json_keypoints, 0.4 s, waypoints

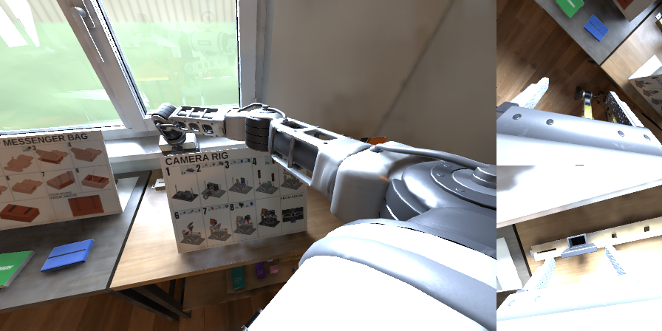R 636 -190 134, 23 -13 -97, -50 -87 0, 94. L 391 281 337, 15 0 -99, 0 -100 0, 110. Base. Head -40 41. Camera 104 -54 541, 58 -48 -66, -64 -76 0
{"right": {"points": [608.7, -174.2, 249.7, 664.3, -140.5, 133.9, 607.2, -239.3, 133.9]}, "left": {"points": [373.1, 281.5, 455.6, 390.8, 216.1, 337.1, 390.9, 346.1, 336.7]}, "base": [0.0, 0.0, 0.000], "head": [-0.700, 0.720]}

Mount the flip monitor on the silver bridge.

{"right": {"points": [614.8, -176.1, 215.5, 669.9, -142.1, 99.5, 613.4, -241.2, 99.6]}, "left": {"points": [373.5, 281.3, 455.5, 391.2, 215.9, 337.1, 391.4, 345.9, 336.7]}}
